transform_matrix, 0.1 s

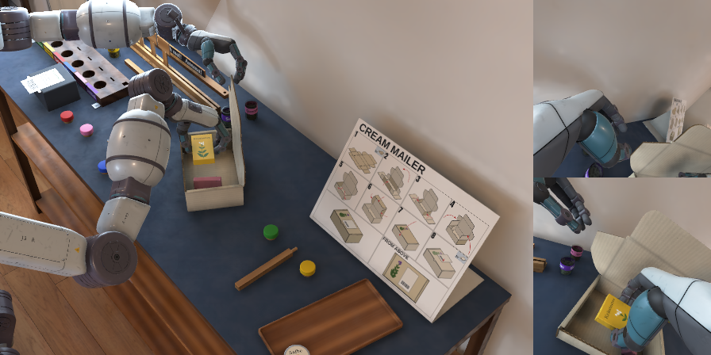R 740 129 107, -2 0 -100, 98 -22 -2, 53, tips 21 21 153, 30 94 154, 6 94 154. L 873 303 180, 0 -88 -47, -100 0 0, 24, tips 21 -36 153, 29 -80 154, 6 -80 154. Base. Camera 453 -1179 1324, 24 66 -71, 94 -34 0
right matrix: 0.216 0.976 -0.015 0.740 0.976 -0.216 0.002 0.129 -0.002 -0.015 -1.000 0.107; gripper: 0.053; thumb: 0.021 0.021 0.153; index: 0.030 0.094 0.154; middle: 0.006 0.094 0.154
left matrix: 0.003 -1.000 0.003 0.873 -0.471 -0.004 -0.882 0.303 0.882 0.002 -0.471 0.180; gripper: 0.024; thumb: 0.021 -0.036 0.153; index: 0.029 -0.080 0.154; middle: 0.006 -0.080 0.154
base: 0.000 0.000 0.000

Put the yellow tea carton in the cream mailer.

right matrix: 0.212 0.977 -0.007 0.749 0.977 -0.212 0.008 0.145 0.007 -0.008 -1.000 0.071; gripper: 0.038; thumb: 0.021 0.029 0.152; index: 0.030 0.087 0.154; middle: 0.006 0.091 0.153
left matrix: 0.004 -1.000 0.002 0.873 -0.472 -0.004 -0.882 0.303 0.882 0.002 -0.472 0.180; thumb: 0.021 -0.035 0.153
